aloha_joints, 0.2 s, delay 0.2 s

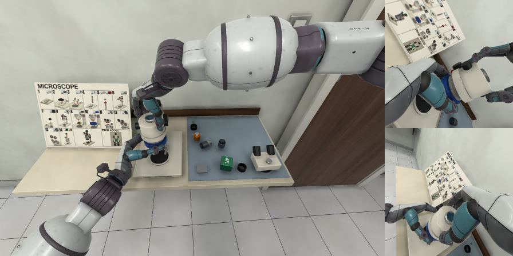R joints 130 28 -101 109 70 -52 46, 689 122 976, 0 1 -100, 70 71 0, 79, tips 21 8 153, 34 107 155, 9 108 154. L joints 28 38 -22 123 -4 -23 135, 681 125 867, 52 -85 -2, -84 -52 17, 86, tips 20 -11 156, 33 -114 157, 9 -121 155. Torso joints 396. Base. Head -3 43. Camera 232 -4 1352, 73 -4 -68, -5 -100 0
[0.490, 0.661, -0.381, 2.140, -0.072, -0.405, 2.358, 0.72, 0.020, -0.011, 0.156, 0.033, -0.114, 0.157, 0.009, -0.121, 0.155, 2.260, 0.483, -1.757, 1.908, 1.221, -0.911, 0.797, 0.67, 0.021, 0.008, 0.153, 0.034, 0.107, 0.155, 0.009, 0.108, 0.154, 0.396, 0.000, 0.000, 0.000, -0.051, 0.747]

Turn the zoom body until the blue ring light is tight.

[0.491, 0.661, -0.380, 2.140, -0.072, -0.407, 2.358, 0.59, 0.022, -0.020, 0.156, 0.033, -0.105, 0.158, 0.009, -0.120, 0.155, 2.279, 0.360, -1.758, 1.946, 1.023, -1.361, 1.572, 0.54, 0.024, 0.028, 0.152, 0.033, 0.096, 0.155, 0.009, 0.098, 0.153, 0.395, 0.000, 0.000, 0.000, -0.051, 0.747]
